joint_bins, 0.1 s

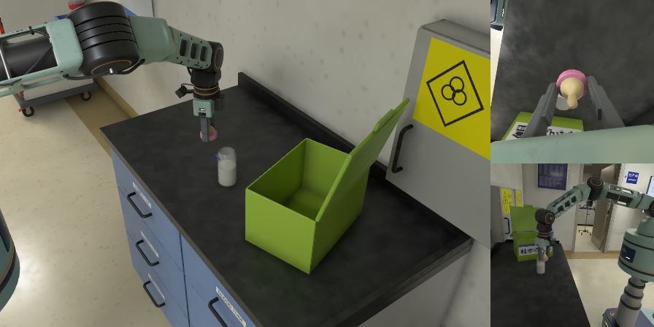R joints 22 77 52 70 119 -61 -97, 709 47 123, 0 0 -100, 74 68 0, 44. Torso joints 260. Camera 159 -929 847, 46 66 -59, 83 -56 0

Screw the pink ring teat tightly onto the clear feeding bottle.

132 130 131 125 126 125 99 108 128
